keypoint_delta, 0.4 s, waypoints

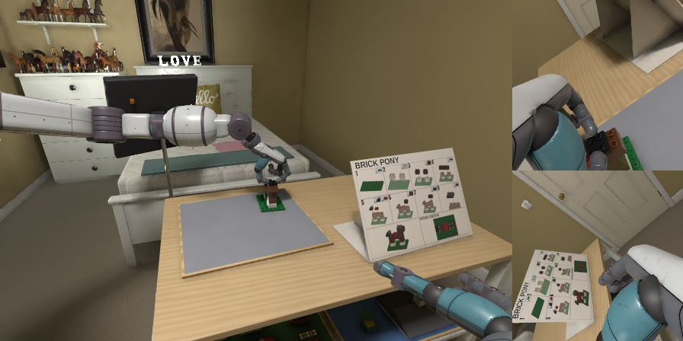R 249 288 272, -15 24 96, 95 31 7, 119, tips 21 -14 152, 30 130 154, 6 130 155. L 63 429 871, 0 100 -4, -98 0 -21, 13, tips 24 -34 133, 26 -80 136, 9 -55 79. Base. Camera 541, 0 40 92, 100 0 0

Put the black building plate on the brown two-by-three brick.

R501501501501500500501501500t500500500m500500500 L501504501511499502485499496t501489496i502511495m500500500 B500500500
